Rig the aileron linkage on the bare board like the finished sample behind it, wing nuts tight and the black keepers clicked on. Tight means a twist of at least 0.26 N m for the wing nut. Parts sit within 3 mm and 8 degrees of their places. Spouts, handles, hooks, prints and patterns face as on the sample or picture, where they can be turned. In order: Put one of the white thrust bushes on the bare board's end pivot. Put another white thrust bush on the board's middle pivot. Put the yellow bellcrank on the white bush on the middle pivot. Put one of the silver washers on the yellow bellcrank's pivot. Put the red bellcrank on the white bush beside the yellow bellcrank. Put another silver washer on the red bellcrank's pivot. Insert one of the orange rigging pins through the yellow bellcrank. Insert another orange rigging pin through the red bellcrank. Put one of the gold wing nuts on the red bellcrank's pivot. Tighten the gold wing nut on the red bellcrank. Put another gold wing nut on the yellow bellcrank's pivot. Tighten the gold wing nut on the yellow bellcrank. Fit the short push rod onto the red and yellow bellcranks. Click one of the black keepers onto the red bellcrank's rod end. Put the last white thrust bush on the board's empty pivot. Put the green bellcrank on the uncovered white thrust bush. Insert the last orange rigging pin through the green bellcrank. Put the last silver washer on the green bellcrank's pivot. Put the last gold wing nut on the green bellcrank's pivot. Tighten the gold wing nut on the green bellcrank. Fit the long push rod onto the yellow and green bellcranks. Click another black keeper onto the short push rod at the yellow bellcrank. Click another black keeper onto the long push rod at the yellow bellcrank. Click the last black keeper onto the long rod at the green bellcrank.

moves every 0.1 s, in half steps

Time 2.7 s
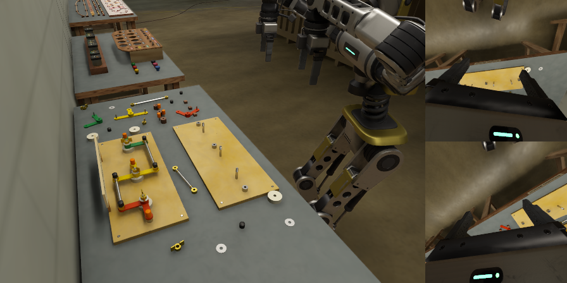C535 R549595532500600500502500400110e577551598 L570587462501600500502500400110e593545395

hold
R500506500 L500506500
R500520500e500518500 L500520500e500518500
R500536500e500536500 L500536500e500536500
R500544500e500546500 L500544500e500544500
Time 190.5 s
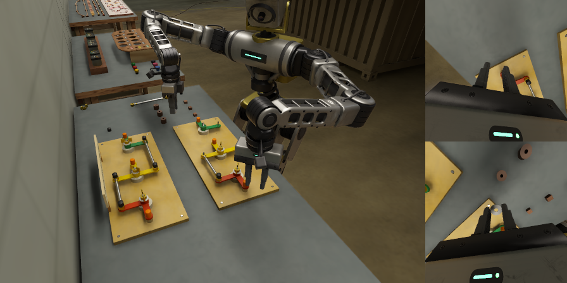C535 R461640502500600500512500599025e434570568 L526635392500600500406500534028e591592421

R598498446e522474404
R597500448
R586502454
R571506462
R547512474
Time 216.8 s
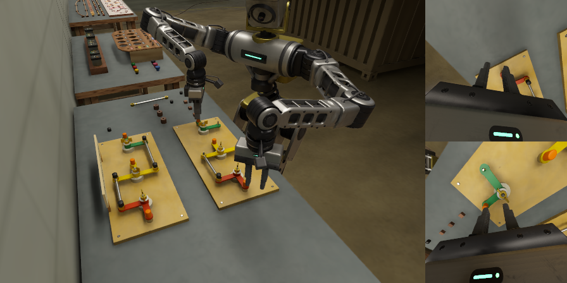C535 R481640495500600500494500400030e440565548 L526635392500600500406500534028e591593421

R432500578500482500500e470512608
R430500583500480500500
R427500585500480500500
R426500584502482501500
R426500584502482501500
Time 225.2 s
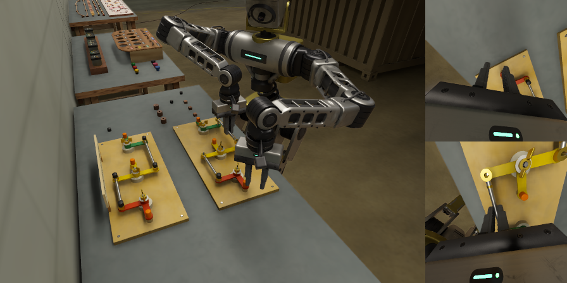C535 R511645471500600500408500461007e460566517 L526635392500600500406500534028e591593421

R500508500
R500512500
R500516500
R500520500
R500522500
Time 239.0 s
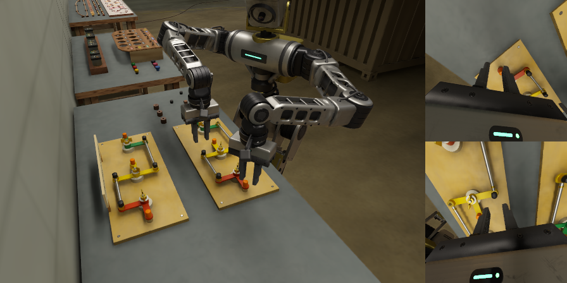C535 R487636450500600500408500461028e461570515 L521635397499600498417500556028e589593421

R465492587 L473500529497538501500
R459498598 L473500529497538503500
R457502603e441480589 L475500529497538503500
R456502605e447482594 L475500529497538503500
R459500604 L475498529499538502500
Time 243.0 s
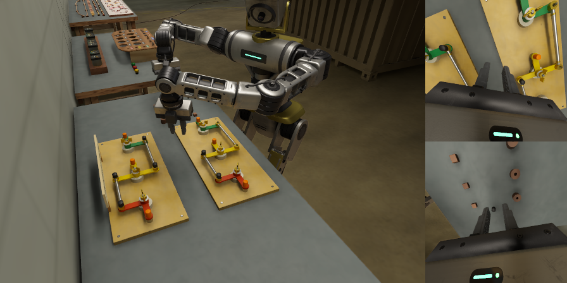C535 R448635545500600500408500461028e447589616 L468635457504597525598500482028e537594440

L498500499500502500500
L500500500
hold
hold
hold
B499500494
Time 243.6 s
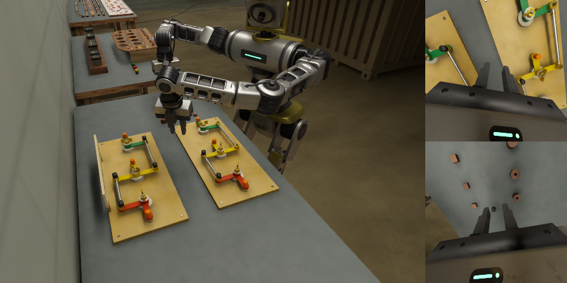C535 R448635545500600500408500461028e447589616 L468635457505597525598500482028e537593440

B498500485
L499500502 B496500473
R501500503 B495500463
L499500502 B493500453
L499500502 B492501444
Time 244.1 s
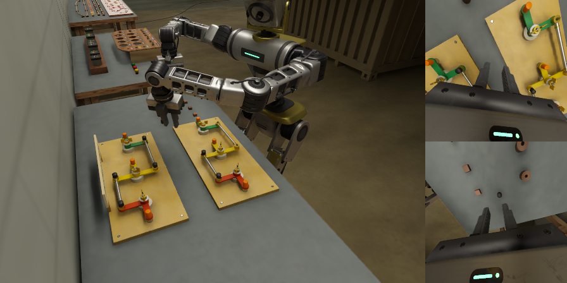C535 R452635561500600500404500473028e458590629 L460635471508597525595500469028e527593445

B491501436
L499500502 B491501430
B490500425
R499500502 B489500422
B489501420
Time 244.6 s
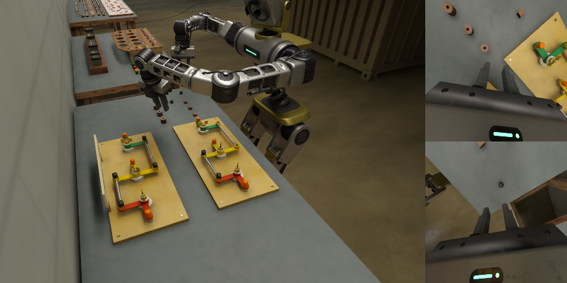C535 R465635592500600500400500500028e488590655 L448635503514597521583500444028e507593459

L500498500 B489501420
B489501422
B490501425
B490501430
R501500498 B491500436
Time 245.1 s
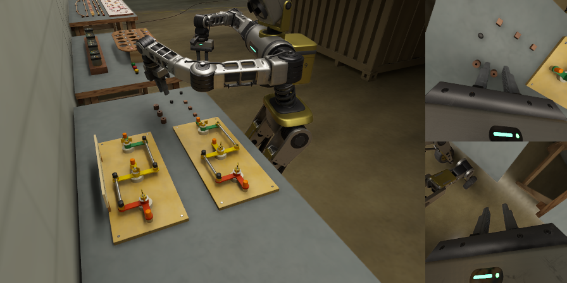C535 R486635618500600500404500528028e527590673 L446635538520597517565500424028e490593480

B492500443
B494500451
B495501461
R498500499 L499500497 B496500472
B497500483
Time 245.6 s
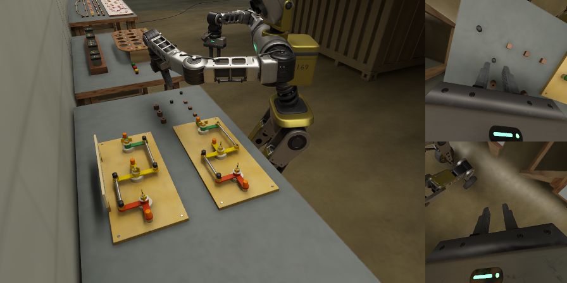C535 R501635629500600500409500542028e552590678 L449635556522597513552500415028e482593494

R498500499 L499500497
R499500497
R499500497
hold
L502500501
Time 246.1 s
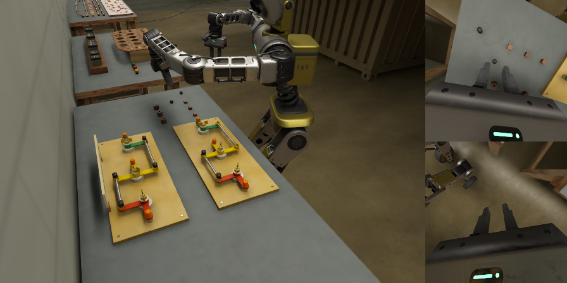C535 R501635629500600500409500542028e553589678 L449635556522597514552500415028e482593494

hold
hold
L500504500
L497530501500504500500
L497556501500508500500
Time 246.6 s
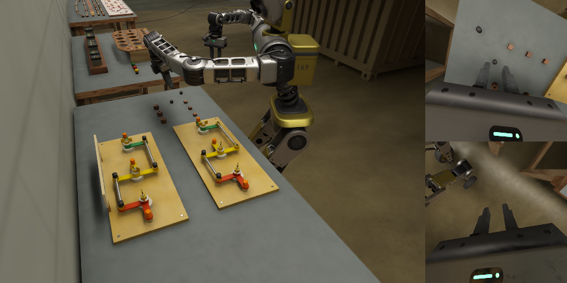C535 R501635629500600500409500542028e553589678 L449639556522597513550500414028e482595494

L497570501
L497564501500502500500
L500544500
L500522500
L500508500
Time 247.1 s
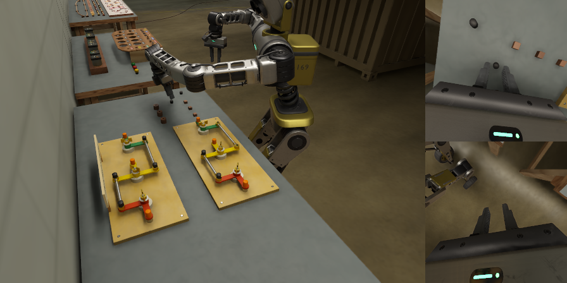C535 R501635629500600500409500542028e553589678 L449651557523597513549500413028e483601495

hold
hold
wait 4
L503512499
L504524499
L504530499
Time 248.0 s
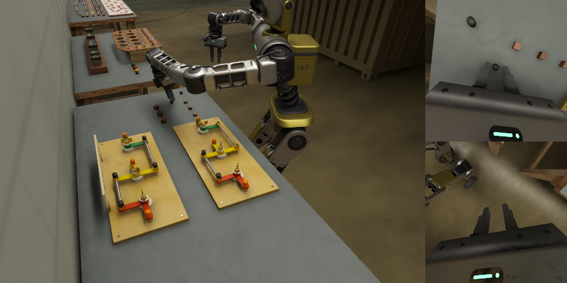C535 R501635629500600500409500542028e553589678 L449654556523597513549500413028e483603494

L502528501
L502518501
hold
hold
L499500502500500500479
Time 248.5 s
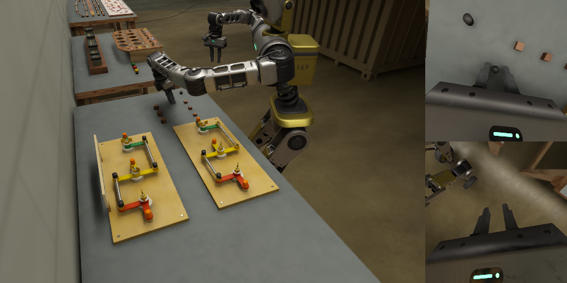C535 R501635629500600500409500542028e553589678 L450657556523597513549500413027e483604494

hold
hold
hold
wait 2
L500486500
L501468498
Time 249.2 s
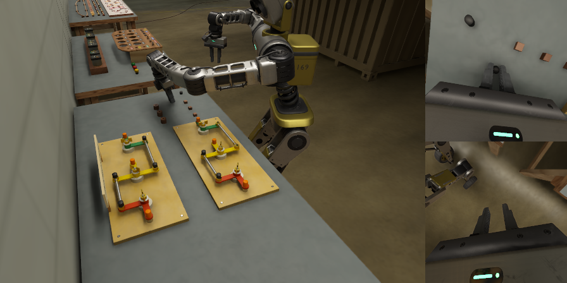C535 R501635629500600500409500542028e553589678 L449655557523597513549500413014e483604495

L503444492
L510428484
L525430464
L540446442
L553470423501498498500
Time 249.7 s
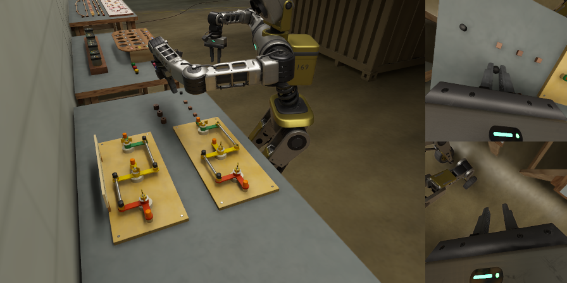C535 R501635629500600500409500542028e553589678 L456639547522597513549500413014e483598484

L561488413
L565500408
L565502406499498497500
L565502406
L565502406500498500500
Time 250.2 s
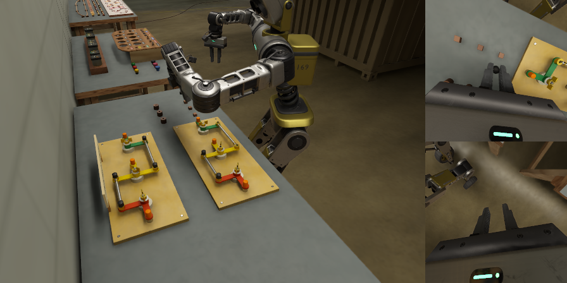C535 R501635629500600500409500542028e553589678 L473639523522597513550500414014e492600456

L565502406500498500500
L567502407499498497500
L565502408
L565502408
L565502406501498498500
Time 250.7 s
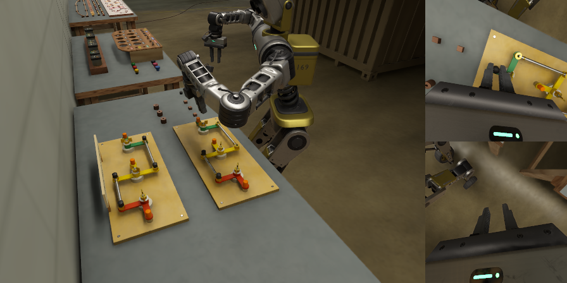C535 R501635629500600500409500542028e553589678 L490639498522597513552500414014e513600433

L565502406
L565502406500498500500
L565500408498498499500
L563500408
L563500408
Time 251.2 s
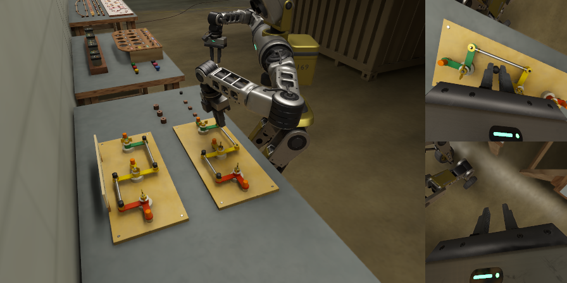C535 R501635629500600500409500542028e553589678 L507639474521597514553500415014e546592419

L561502411
L559506419500498500500
L546518436e586474514
L531528456498498499500
L512524477
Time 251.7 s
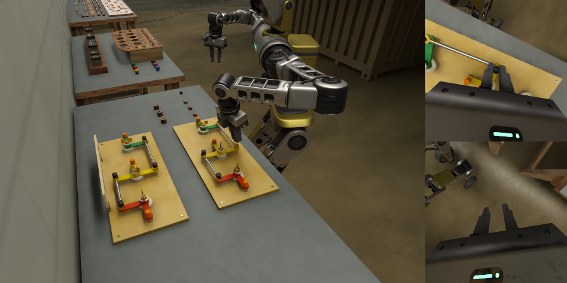C535 R501635629500600500409500542028e553589678 L519643457521597514555500416014e572583420

L503512491
hold
hold
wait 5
L499502502
L501504503
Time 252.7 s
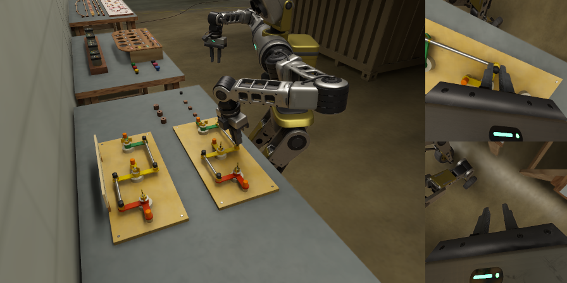C535 R501635629500600500409500542028e553589678 L519644456522597514555500416014e573583421

L501506503
L500508500
L500512500
L500514500
L500512500
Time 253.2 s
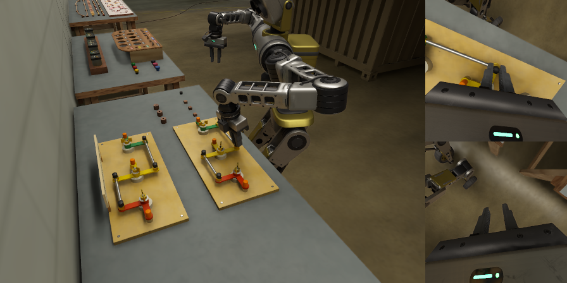C535 R501635629500600500409500542028e553589678 L519646456522597514555500416014e573583421

L500510500
hold
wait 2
L502518501
L502526501
L504534501
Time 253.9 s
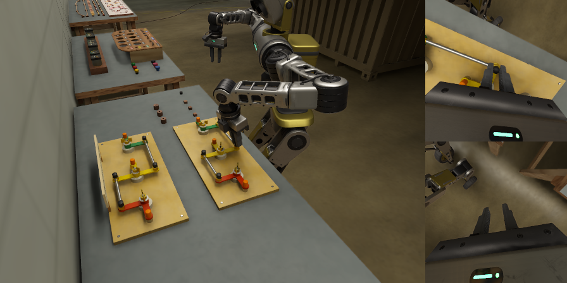C535 R501635630500600500409500542028e553589678 L519646456521597513555500416014e573583421

L506542502
L505542504
hold
L503526503
L502514501
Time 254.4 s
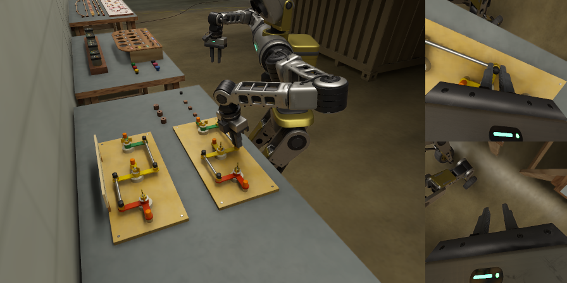C535 R501636630500600500409500542028e553589678 L519647456521597513555499416014e573583421

L502506501
L502502501
L502500501
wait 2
L500496500
L500494500
hold
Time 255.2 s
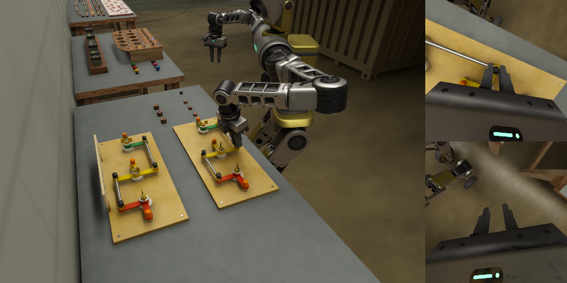C535 R501635629500600500409500542028e553589678 L519647456521597514555500416014e573583421

hold
hold
L500496500
L500498500501500498514
L500500500
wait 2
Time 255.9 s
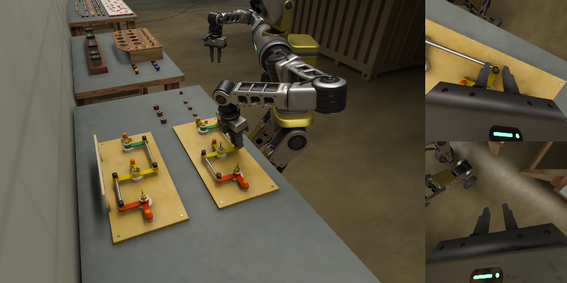C535 R501635629500600500409500542028e553589678 L519647456522597514555500416028e572583420

hold
hold
L500486500
L500474500
L499470502
L498474506
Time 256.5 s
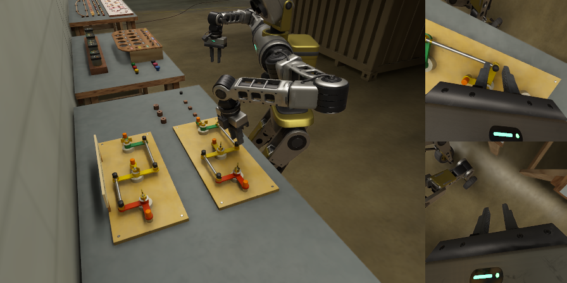C535 R501635629500600500409500542028e553589678 L519642456522597514555500416028e573582421

L489484524500494500500
L478496545502490501500
L464500570502484501500
L456500588500480500500
L451500597500478500500
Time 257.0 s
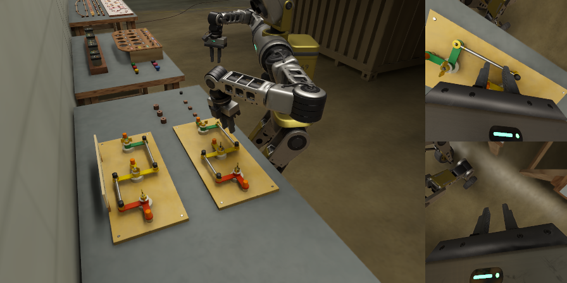C535 R501635629500600500409500542028e553589678 L511641473520597516565500424028e559588418

L450500599500478500500
L449500601502476501500
L449500601502476501500e383536530
L449500601500476500500e383528543
L449500601500476500500e388522553
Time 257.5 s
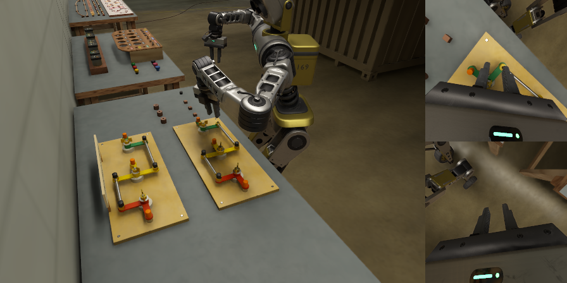C535 R501635629500600500409500542028e553589678 L497641500516597520579499439028e526598425

L451500601502476501500
L452500600501478503500
L450500599501478503500
L449500601500476500500
L449500601500476500500
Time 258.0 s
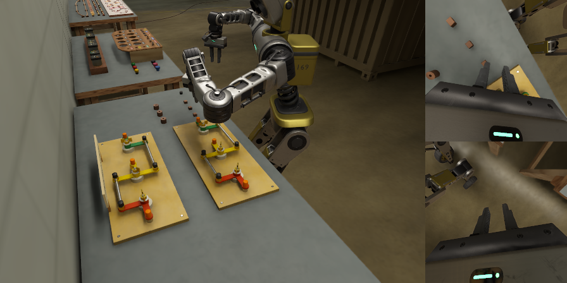C535 R501635629500600500409500542028e553589678 L484641527512597523590499457028e501603445

L450500599502478501500
L450500599502478501500
L450498599502478501500
L449500601502476501500
L450502599501476503500
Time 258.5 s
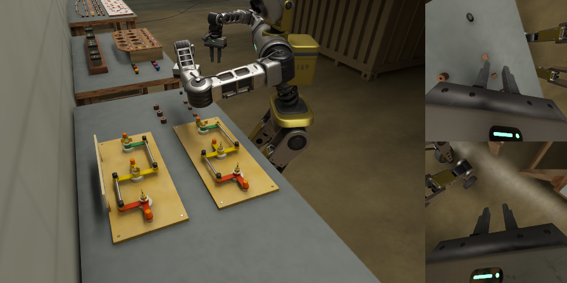C535 R501635629500600500409500542028e553589678 L471641554507597525597499477028e487603469

L450508599499478502500
L450520599500478500500
L452538593502478501500
L457548580502480501500
L467540556501486503500
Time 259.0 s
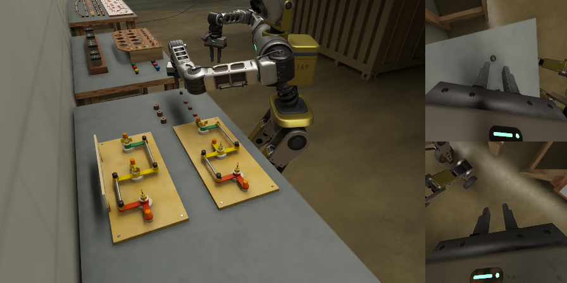C535 R501635629500600500409500542028e553589678 L459649578502597525600499496028e483603495

L480522533501492503500
L489508513
L497502503
hold
hold
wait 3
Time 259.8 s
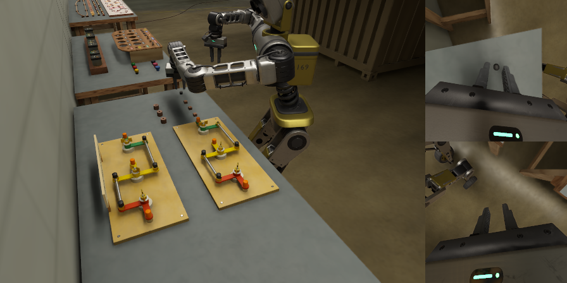C535 R501635629500600500409500542028e553589678 L457651581500597526600500498028e484604500

L503512499
L504524499
L504530499
L500528500
L500518500
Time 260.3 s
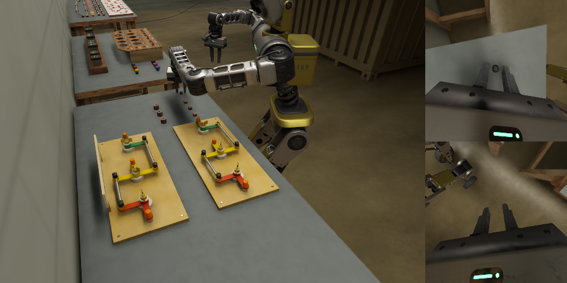C535 R501635629500600500409500542028e553589678 L458656581500597526600500498028e484607499

hold
hold
L500500500500500500479
hold
hold
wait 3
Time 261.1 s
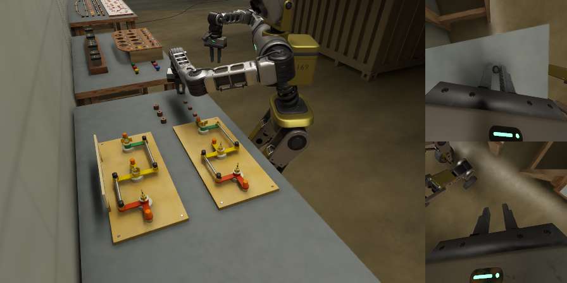C535 R501635629500600500409500542028e553589678 L458657581500597526600500498014e484607499

hold
hold
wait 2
L500486500
L501470496
L509446482500506500500
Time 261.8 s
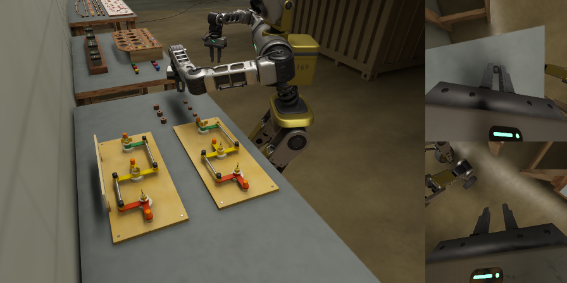C535 R501635630500600500409500542028e553589678 L458653580500597526600500498014e484606499

L520430462500512500500
L532436439500520500500
L544458418499526497500
L549478405499530497500
L552494402498532499500
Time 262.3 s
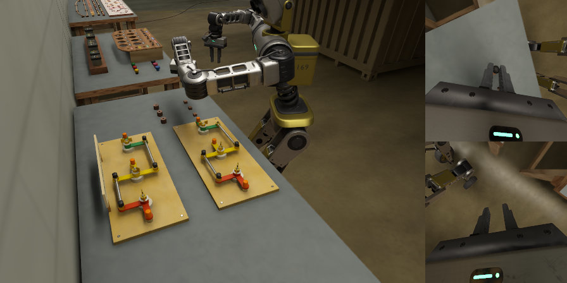C535 R501635629500600500409500542028e553589678 L468640561506597525597501476014e484601481

L553502400498534499500
L553502400499534497500
L553502400499534497500
L553502400498534499500
L553502400500532500500
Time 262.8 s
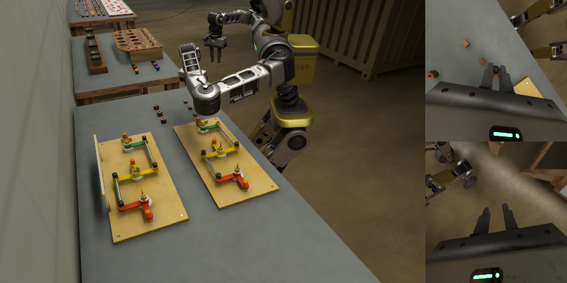C535 R501635629500600500409500542028e553589678 L482640534512597522586501448014e493603457

L553502400501532498500
L553502400499534497500
L553502400498534499500
L553502400498534499500
L552502402499532497500
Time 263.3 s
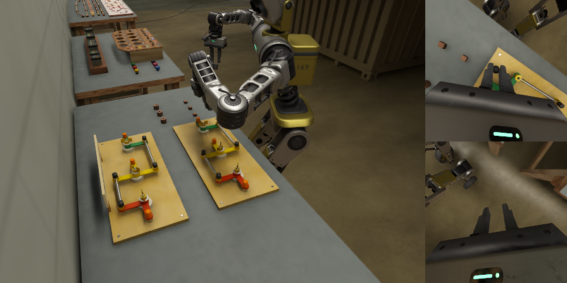C535 R501635629500600500409500542028e553589678 L496640507519597517566501425014e511602435

L545506414499528497500
L537510431498522499500
L524514456498514499500
L510516478500508500500
L503512492
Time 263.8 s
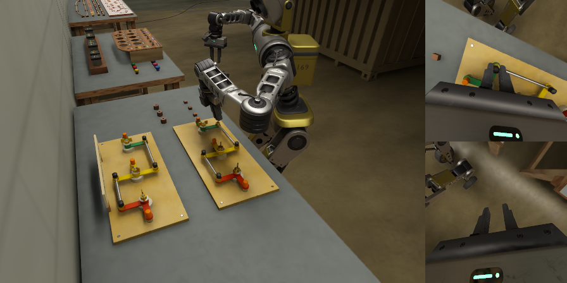C535 R501635629500600500409500542028e553589678 L503644494522597514554500416014e527599425

hold
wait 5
L501502498
L501504498
L503506499
L502508501
